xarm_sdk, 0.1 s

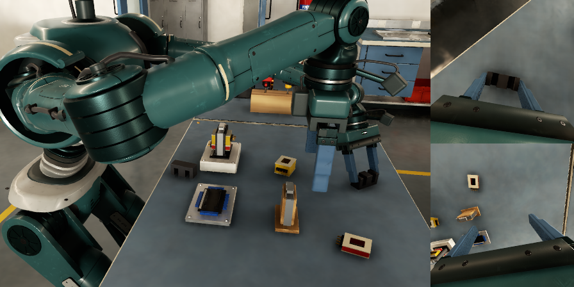R 499 -259 239, 0 0 -100, 0 -100 0, 110. L 679 100 29, 26 -35 -90, -80 -59 0, 64. Base. Camera 419 -772 505, -13 89 -43, 99 15 1
right.set_servo_cartesian([499.0, -259.0, 238.6, 179.8, 0.1, 0.0])
right.set_gripper_position(850)
left.set_servo_cartesian([679.1, 99.5, 28.7, -179.9, -25.6, -53.6])
left.set_gripper_position(498)
base.move(0.0, 0.0, 0.0)

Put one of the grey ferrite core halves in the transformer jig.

left.set_servo_cartesian([675.9, 98.1, 34.7, -179.9, -25.6, -54.9])
left.set_gripper_position(421)
base.move(-0.2, 0.0, 0.0)
